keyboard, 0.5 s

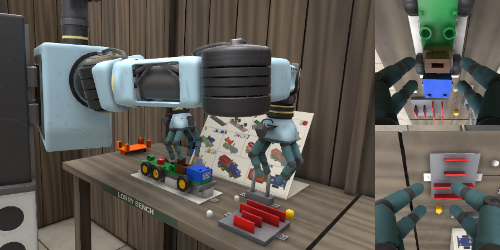R 211 229 677, 0 100 0, -74 0 67, 34, tips 18 -25 131, 19 25 131, -19 25 131, -19 -25 131. L 3 268 952, 12 98 -14, 70 1 71, 58, tips 18 37 131, 19 -37 131, -19 -37 131, -19 37 130. Base. Camera 389, 1 18 98, 100 -4 0

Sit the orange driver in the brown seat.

L> a9 r15 w77 i1 j1 x32 thumb 0 -14 -2 index 0 18 -3 middle 0 18 -3 ring 0 -18 -3
